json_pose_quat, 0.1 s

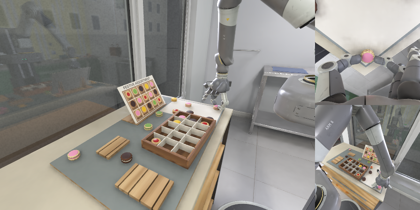R 453 -174 27, 0 -1 -100, 81 -58 0, 32, tips 0 -29 158, 30 114 166, 0 27 160, -30 107 171. Base. Camera 123 677 414, 64 -65 -41, -72 -69 -1
{"arm": {"position": [0.453, -0.174, 0.027], "rotation": [0.002, 0.889, 0.458, -0.002], "gripper": 0.032, "thumb": [0.000, -0.029, 0.158], "index": [0.030, 0.114, 0.166], "middle": [0.000, 0.027, 0.160], "ring": [-0.030, 0.107, 0.171]}, "base": [0.000, 0.000, 0.000]}

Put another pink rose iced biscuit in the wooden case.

{"arm": {"position": [0.453, -0.175, 0.027], "gripper": 0.017, "thumb": [0.000, -0.024, 0.156], "index": [0.030, 0.106, 0.171], "middle": [0.000, 0.020, 0.157], "ring": [-0.030, 0.109, 0.169]}}
